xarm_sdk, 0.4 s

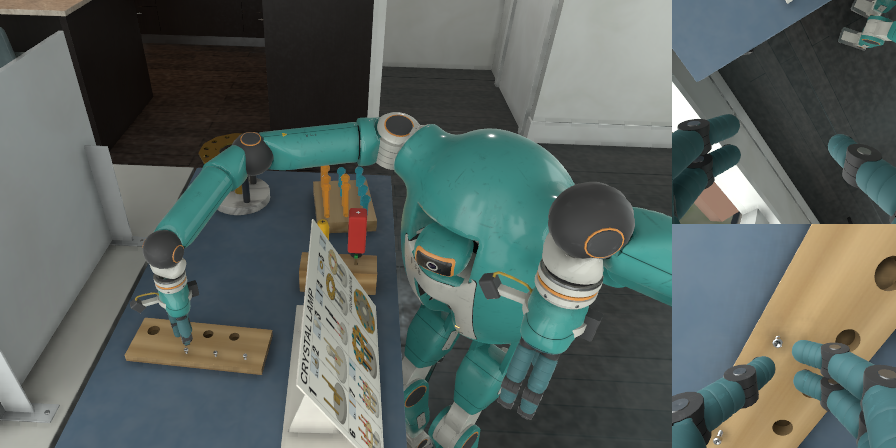R 605 -265 72, -1 0 -100, -20 -98 0, 11, tips 0 -15 146, 12 14 146, -12 14 147. L 399 357 412, 1 0 -100, -96 -28 -1, 60, tips 0 39 145, 12 -38 146, -12 -38 146. Base. Camera 829 515 933, -50 -62 -60, -79 62 2
right.set_servo_cartesian([604.8, -264.8, 72.1, 179.7, 0.5, -11.4])
right.set_gripper_position(77)
right.move_thumb(0.0, -14.8, 145.7)
right.move_index(11.5, 13.7, 146.4)
right.move_middle(-11.5, 13.9, 146.6)
left.set_servo_cartesian([399.4, 356.8, 412.4, -179.7, 0.1, -73.5])
left.set_gripper_position(405)
left.move_thumb(0.0, 39.3, 145.3)
left.move_index(11.5, -37.9, 146.4)
left.move_middle(-11.5, -37.9, 146.4)
base.move(0.0, 0.0, 0.0)

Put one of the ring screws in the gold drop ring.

right.set_servo_cartesian([605.2, -264.4, 65.1, 179.7, 0.0, -11.2])
right.set_gripper_position(80)
right.move_thumb(0.0, -15.0, 145.8)
right.move_index(11.5, 14.4, 146.7)
right.move_middle(-11.5, 14.0, 147.1)
left.set_servo_cartesian([398.8, 356.4, 413.0, -179.7, 0.0, -73.4])
left.set_gripper_position(407)
left.move_thumb(0.0, 39.4, 145.4)
left.move_index(11.5, -38.3, 146.2)
left.move_middle(-11.5, -38.3, 146.2)
base.move(-0.1, 0.0, 0.0)
